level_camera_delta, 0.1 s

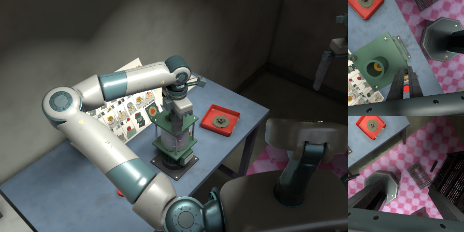R 548 669 854, 0 100 1, 99 0 14, 128. L 10 821 784, 0 100 0, 47 0 -89, 12. Base. Camera 1088, 0 69 72, 100 0 0

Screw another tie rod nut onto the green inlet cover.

R500500500 L499500500500585501488
